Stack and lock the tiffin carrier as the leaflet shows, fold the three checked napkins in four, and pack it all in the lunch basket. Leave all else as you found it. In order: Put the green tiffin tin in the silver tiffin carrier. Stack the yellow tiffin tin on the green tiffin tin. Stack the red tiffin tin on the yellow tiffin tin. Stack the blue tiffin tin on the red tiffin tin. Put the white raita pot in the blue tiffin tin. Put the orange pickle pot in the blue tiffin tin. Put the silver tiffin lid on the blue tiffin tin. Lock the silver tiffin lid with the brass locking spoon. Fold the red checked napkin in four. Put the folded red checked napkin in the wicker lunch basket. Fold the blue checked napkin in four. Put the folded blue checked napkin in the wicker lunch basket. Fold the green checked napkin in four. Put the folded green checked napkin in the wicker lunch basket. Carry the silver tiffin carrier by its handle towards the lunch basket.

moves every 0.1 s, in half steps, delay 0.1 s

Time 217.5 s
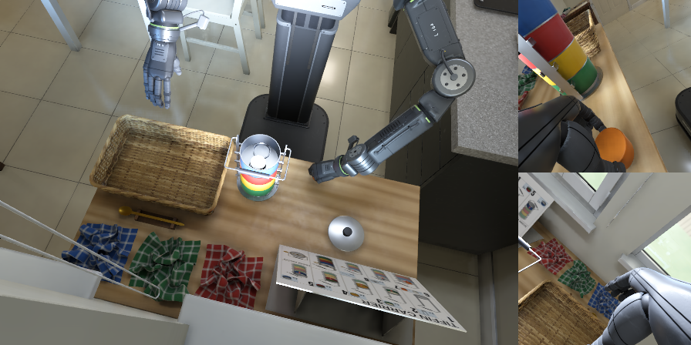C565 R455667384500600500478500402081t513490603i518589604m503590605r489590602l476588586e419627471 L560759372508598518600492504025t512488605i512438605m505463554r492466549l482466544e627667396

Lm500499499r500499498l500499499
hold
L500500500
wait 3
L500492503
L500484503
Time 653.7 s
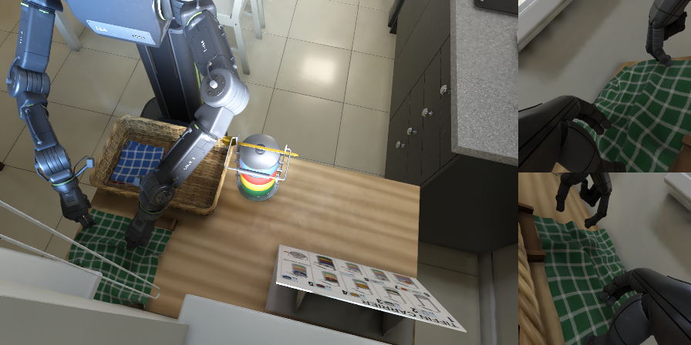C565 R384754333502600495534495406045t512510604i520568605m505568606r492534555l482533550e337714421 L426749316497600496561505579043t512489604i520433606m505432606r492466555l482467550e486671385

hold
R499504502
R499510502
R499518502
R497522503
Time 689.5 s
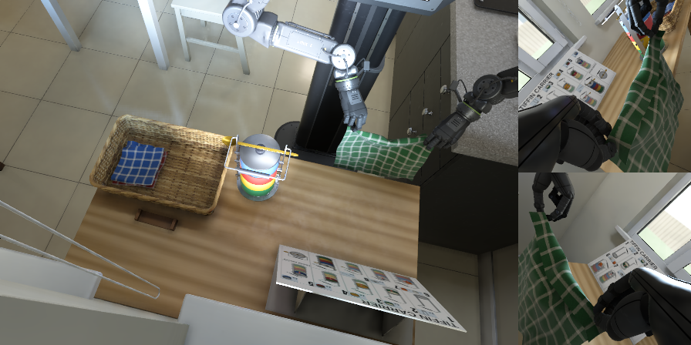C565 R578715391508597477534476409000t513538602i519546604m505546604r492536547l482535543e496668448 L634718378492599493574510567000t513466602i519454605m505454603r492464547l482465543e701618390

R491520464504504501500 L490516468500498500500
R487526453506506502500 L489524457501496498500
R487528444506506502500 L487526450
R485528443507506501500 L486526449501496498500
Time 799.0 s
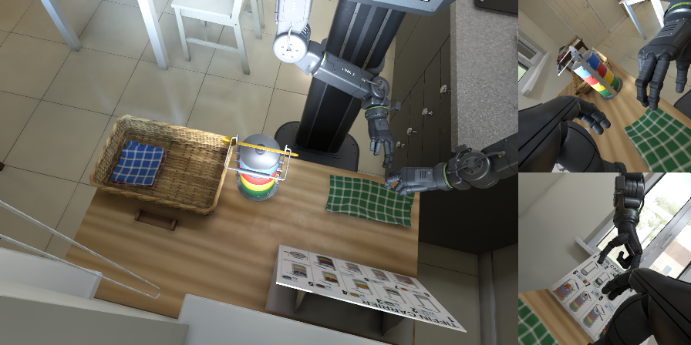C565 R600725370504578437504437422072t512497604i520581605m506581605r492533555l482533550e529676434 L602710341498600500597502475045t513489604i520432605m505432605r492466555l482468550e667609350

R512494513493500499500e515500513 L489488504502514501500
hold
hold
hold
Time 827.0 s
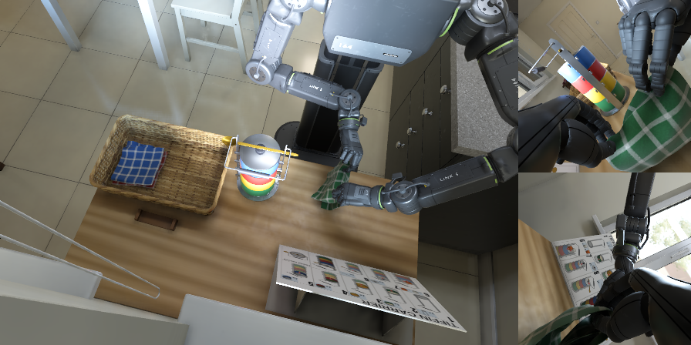C565 R576738366473575440529447420000t513535603i520547604m506547604r492536547l482535543e512715446 L571740344477597508592525468000t513464603i519452605m505452605r491464547l482465543e658659348

R531526495504500519500e553508505 L531524495504500511500
R536528494504500517500 L536526494504500514500
R538528493504500517500 L538528493504498514500
R538528493504500517500 L538530493504498514500
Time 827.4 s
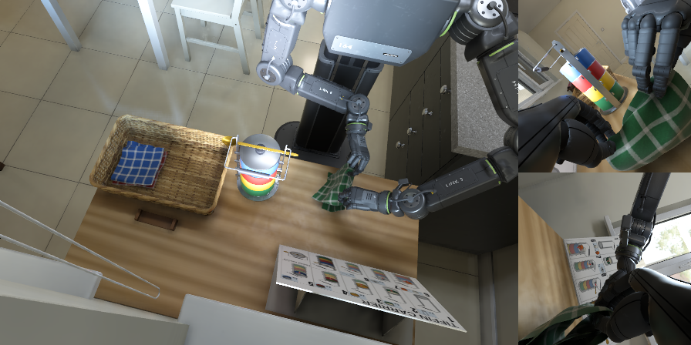C565 R581742365464573442535453419000t513535603i520547604m506547604r492536547l482535543e521717447 L576744342470595510590532469000t513464603i519452605m505452605r491464547l482465543e663666352

R538528493504500517500i499497499 L538530493504500514500
R536528494504498514500 L538530493504500514500
R535526496504498511500 L538528493504500514500
R529524496 L531524495504500511500
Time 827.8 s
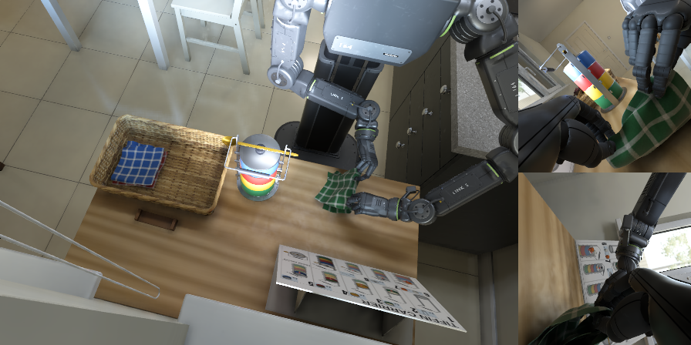C565 R588747364457570444539459418000t513535603i519547604m506547604r492536547l482535543e529717444 L583749341462592513587540470000t513464603i519452605m505452605r491464547l482465543e666673358

R523518498500500503500 L524518497502500510500
R515514497 L514514499502500507500
R511510499 L511512499500500506500
R513512498 L511514499502500507500
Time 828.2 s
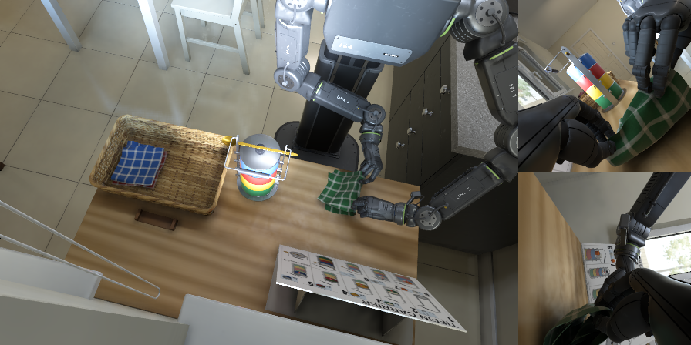C565 R592751363455570444540460418000t513535603i519547604m506547604r492536547l482535543e535717442 L587753340457589514584546471000t513464603i519452605m505452605r491464547l482465543e667677361

R514514499 L515516497502500507500
R517518499e514498483 L518518497504500508500
R518518497e512498476 L520518498504500508500
R518518497e512498473 L518518497504500508500
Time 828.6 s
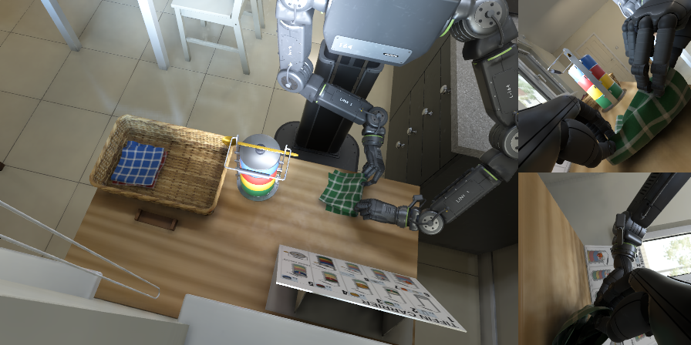C565 R594753362455570444540460418000t513535603i519547604m506547604r492536547l482535543e537717440 L589756339453587516582550472000t513464603i519452605m505452605r491464547l482465543e666680362

R518518497e513496475 L518518497502500507500
R517518499e517496480 L518518497502500507500
R517518499 L518518497502500507500
R514514499 L517516499502500507500
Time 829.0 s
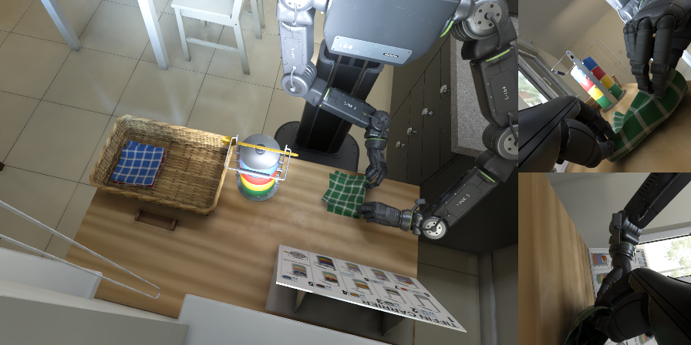C565 R598757361455570444540460418000t513535603i519547604m506547604r492536547l482535543e540716436 L593759338448584518579554473000t513464603i519452605m505452605r491464547l482465543e665684364

R511510499 L511512499
R506506500 L506506500500500503500
L502502501
hold
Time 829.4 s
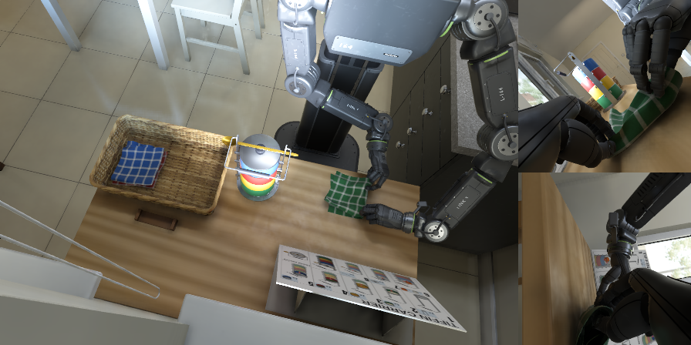C565 R600759361455570444540460418000t513535603i519547604m506547604r492536547l482535543e542716434 L595761338446582518578557473000t513464603i519452605m505452605r491464547l482465543e663686365

hold
hold
hold
R497498503 L497498503
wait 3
R500500500 L496498502
R501502498t500501500i500499500m499500500r500500501l500500501 L496496502t500498499i500502499m500502499r500500501l500500501
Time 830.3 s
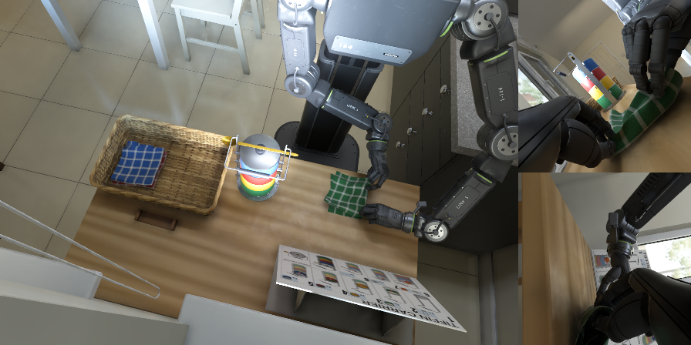C565 R599759361455570444540460418000t513535603i519547604m506547604r492536547l482535543e542716434 L595761338446582518578557473000t513464603i519452605m505452604r491464547l482465543e663686365

R501502496t500494501i501504501m500504501r500497503l501499504 L495496503t500506501i500497500m500497500r500501503l501502505
R501500496t499492502i501505501m500505502r500499505l500499504e500498484 L493494505t500508502m500497501r501503506l501502504
R501498496t499487502i500509501m500509502r500499504l500499505 L493494505t500515502i500491501m500491501r500502506l501501505
R501496496i500507500m500507501 L495494503t500511501
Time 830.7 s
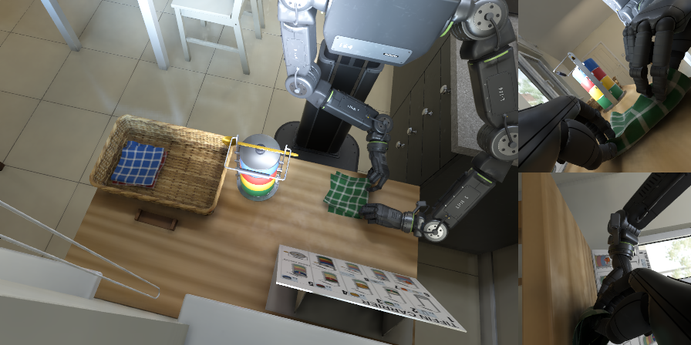C565 R600759360455570444540460418007t513531604i520550605m505550605r492534550l482534546e543716434 L594761338446582518578557473005t513468604i519450605m505450605r491465550l482467546e663686365

Rt500494500r500500502l501499502 L496496502r500500503l500500503
R500498503
R501498511r500500502l500500501 L504498501
R502498520 L510496501
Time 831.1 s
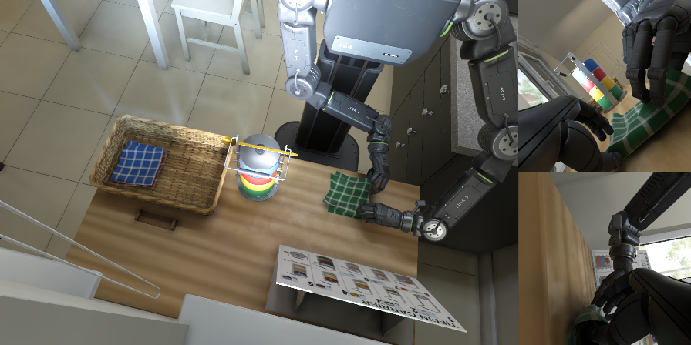C565 R600759360455570444540460418023t512522604i520557605m505557606r492534554l482533549e543715432 L593760338446582518578557473023t513478605i519443605m506443605r492466555l482467550e663686364

R499498526 L514496499
R501498527r500500501 L514496499
R501500527 L515496497
R502500528 L514496499
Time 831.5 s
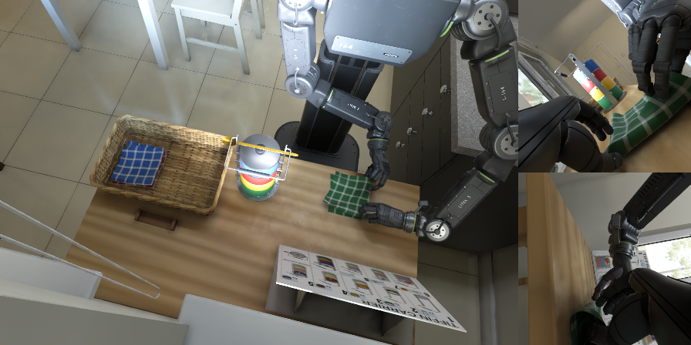C565 R601759364455570444540460418023t512522604i520557605m505557606r492534555l482533550e542716435 L596760338446582518578557473023t513479605i519443605m506443605r492466555l482467550e664685365

R502500528 L511492499500500497500
R502498528 L507486501500500494500
R501498527 L506480500496500489500
R501500527 L504474501495500488500
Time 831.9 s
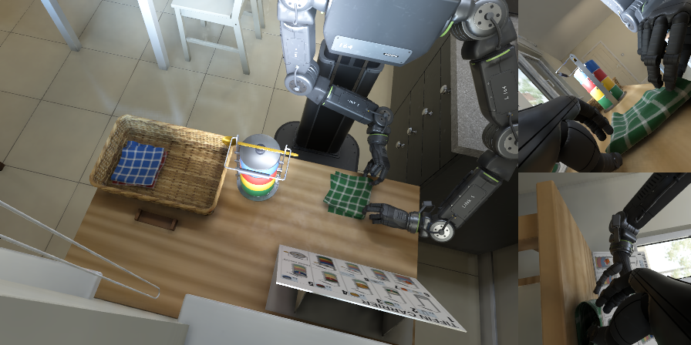C565 R601759368456570444540460418023t512522604i520557605m505557606r492534555l482533550e542716437 L598759338447583518578556473023t513479605i519443605m506443605r492466555l482467550e666684365

R502500528 L506470500494500485500
R501498527 L506470502494500485500
R499496523 L504472501496500486500
R496494520 L504478501496500489500
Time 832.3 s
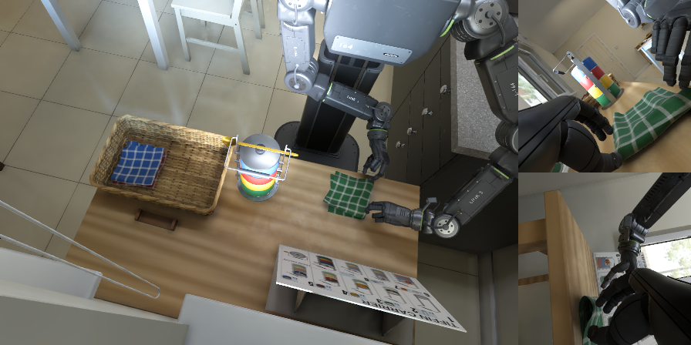C565 R602759372456570444540460418023t512522604i520557605m505557606r492534555l482533550e542716440 L599754337454588515583548471023t513479605i519443605m506443605r492466555l482467550e671678364

L502486501
hold
hold
R499498502
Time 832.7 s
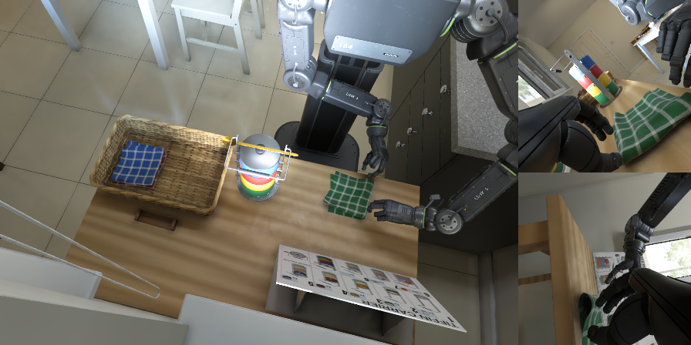C565 R601758374455570444540460418023t512522604i520557605m505557606r492534555l482533550e541716441 L600752337459590514585544471023t513479605i519443605m506443605r492466555l482467550e673675363

hold
Rt500499500i500501500m500501500
R496498505500500497500 L497496503498500499500
R493496505498498493500t500497500i500503500m500502500 L497494503
R488494508498498487500i500503500m500502499 L497492503498500496500
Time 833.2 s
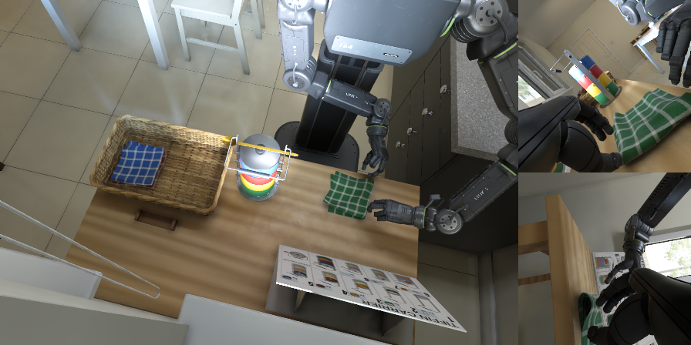C565 R601758375456570444540459418025t512521604i520558605m505558606r492534555l482533550e541716441 L600752337459590514585543471023t513479605i519443605m506443605r492466555l482467550e673675363

R484492510497496485500 L496490502
R483490511497496482500t500497500i500503500m500504500e469502521 L496490502498500496500
R481490510498496480500e470502527 L497490500500500494500
R481490510498498480500t500495500i500504500m500504500 L496488502498500493500
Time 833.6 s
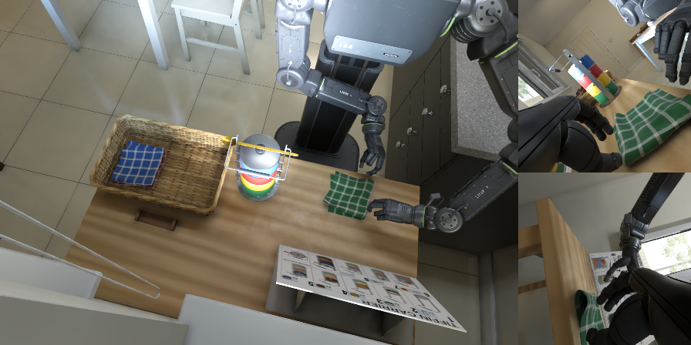C565 R599757376464573442538455419031t512518604i520561605m505562605r492534555l482533550e536717443 L599750337461591513586541470023t513479605i519443605m506443605r492466555l482467550e674673363

R483490511497498482500t500497500i500502500m500502500 L496484502496500492500i500499500
R481492510497498482500t500495500i500504500m500504500 L496484502496500492500
R482492509496496481500t501498500i500502500m500502500 L495484503496500492500
R482492509496496481500t501495500i500505500m500505500 L495484503498500493500
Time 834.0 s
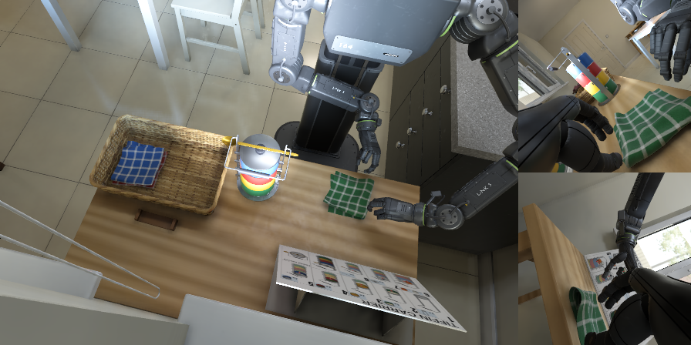C565 R596755377474576441533450420040t512513604i520565605m505566605r492534555l482533550e530717447 L599748337465593511588537470024t513479605i520442605m506443605r492466555l482467550e675670362

R482492509497496482500t500498500i500502500m500502500 L495484503496500492500t500501500m500499500
R484492510497498485500t500496500i500504500m500504500 L494482500498500493500
R488494508498498487500t500498500i500502500m500502500 L496484502496500492500
R489498507498498490500t500497500i500503500m500503500 L496484502496500492500
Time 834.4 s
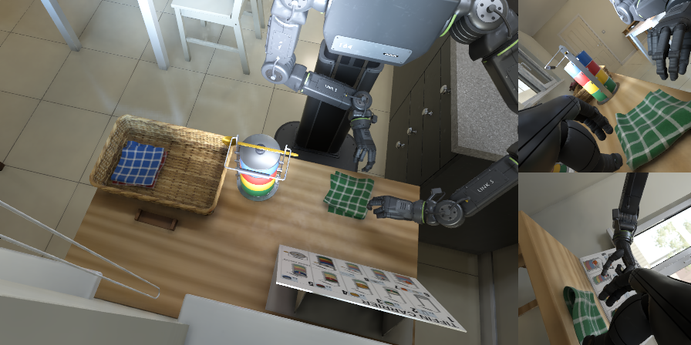C565 R594754379483578439529445422047t513510604i520569605m505569605r492534555l482533550e524717448 L598746337469595510590532469025t513479605i520442605m506442605r492466555l482467550e676667361

R487502502498500490500 L495484503496500492500i500499500
R484506500498500490500t500496500i500504500m500504500 L495482503498500493500
R480508499496500489500t500498500i500502500m500502500 L495482503498500493500t500501500m500499500
R479508498496500486500t500495500i500505500m500505500 L494484500496500492500
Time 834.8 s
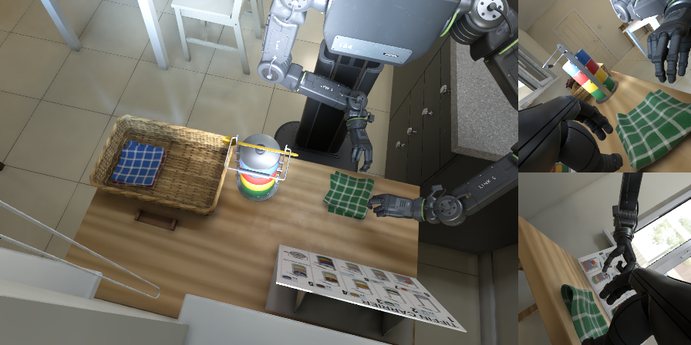C565 R592755379488578438526443422054t513506604i520573605m506573605r492534555l482533550e521717448 L598743337474596508591527469026t513480605i520441605m506442605r492466555l482467550e676664360

R477508499496500486500t500498500i500502500m500502500 L494484500498500490500
R477508499497500485500t500494500i500506500m500506500 L493484502498500490500
R477508499496500486500t500497500i500502500m500502500 L495484503496500492500
R476510501496500486500t500494500i500506500m500506500 L495484503496500492500
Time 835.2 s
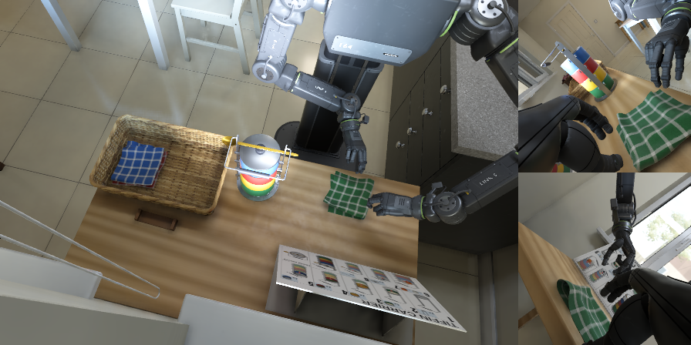C565 R588756378495577437521439424063t513502605i520578605m506578605r492534555l482533550e517716448 L597741337479598507592522469027t513480605i520441605m506441605r492466555l482467550e676661359

R477510499496500486500t500497500i500502500m500502500 L496484502498500493500
R477510499497500485500t500494500i500506500m500506500 L494484500498500493500
R477510499497500485500t500497500i500502500m500503500 L495484503498500493500t500501500i500499500
R477510499496500486500t500495500i500505500m500506500 L495484503496500492500
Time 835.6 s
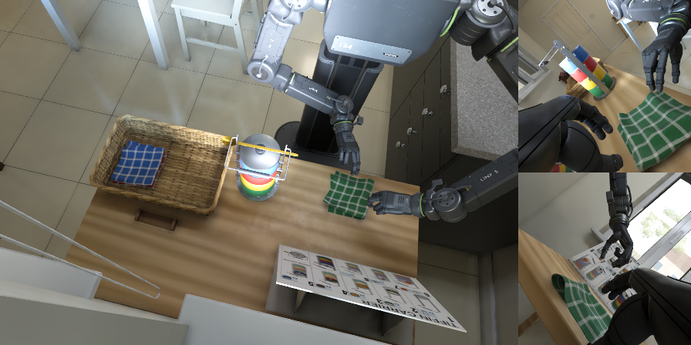C565 R585758377502576435516436425075t512496605i520583605m506583605r492534555l482533550e513715448 L597738337483598505593517468027t513480605i520441605m506441605r492466555l482467550e676657358

R477510499496500486500m500503500 L495484503498500490500m500499500
R482506500496500489500t500497499i500504499m500504500 L495484503498500490500
R484506500498500490500 L496484502496500492500
R489506501 L496482502496500492500
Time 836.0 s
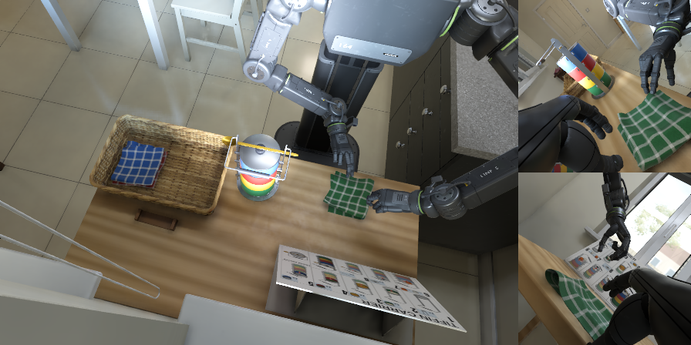C565 R581760377508575434511433426081t513492604i520587605m506587605r492534555l482533550e509714447 L596736337489599504594512468028t513481605i520440606m506440605r492466555l482467550e675654356

R492508501t500499500 L496484502496500492500
R493512499 L496484502498500493500
R493518499 L496488502500500494500t500501500
R491520498 L495490503500500494500
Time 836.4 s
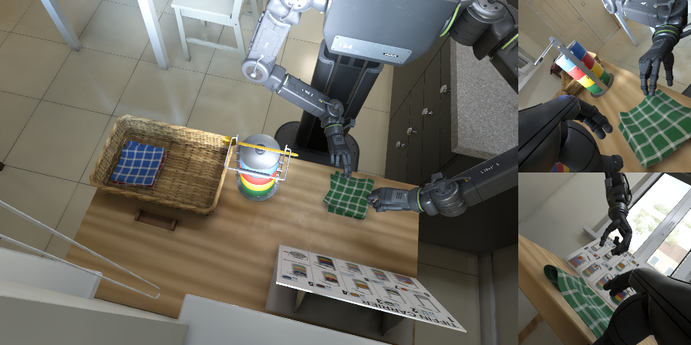C565 R580761377509574433510433427081t512491604i520588604m506588605r492534555l482533550e508714447 L596733337493600502594507468029t513481605i520440606m506440605r492466555l482467550e674650355

R491518498 L496492502
R491516498 L496492502498500496500
R494512500 L497492503498500496500
R497508500 L497492503
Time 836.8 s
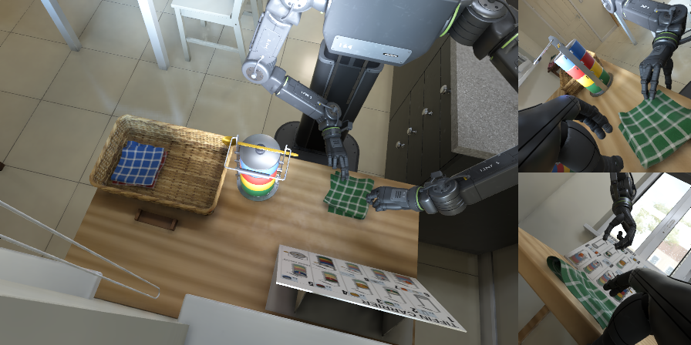C565 R578765376509574433510433427081t512491604i520588604m506588605r492534555l482533550e509714446 L595732337496600501595504468029t513482605i520440606m506440605r492466555l482467550e673647354

hold
R499500502
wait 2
R503502500504500501500t500499500
R505504497510500501500m500501500
